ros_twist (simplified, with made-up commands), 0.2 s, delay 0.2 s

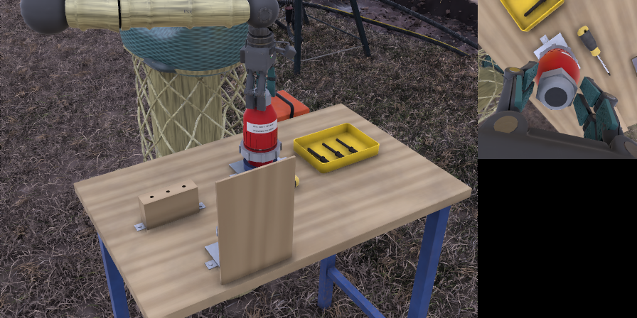R 616 -167 224, -1 1 -100, 58 -81 -1, 68. Base. Camera 1723 -943 913, -71 45 -54, 55 84 -2

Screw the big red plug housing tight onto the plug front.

twist: {linear: {x: -0.001, y: -0.001, z: -0.002}, angular: {x: 0.02, y: 0.02, z: 1.86}}
gripper: {position: 0.068}
cmd_vel: {linear: {x: 0.000, y: 0.000}, angular: {z: 0.00}}
